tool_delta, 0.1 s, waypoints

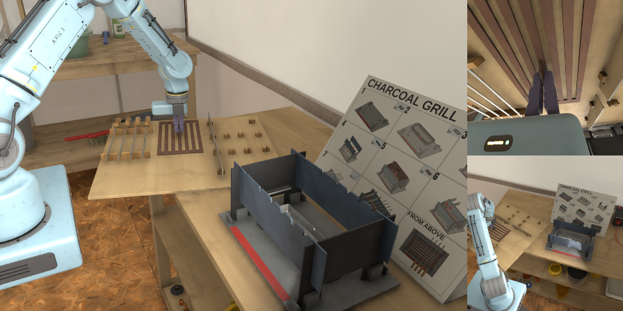R -166 473 1065, 0 100 1, 99 0 15, 4. Base. Camera 510, 0 47 88, 100 -1 0

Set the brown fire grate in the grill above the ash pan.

R500500491500499498496 B500500500
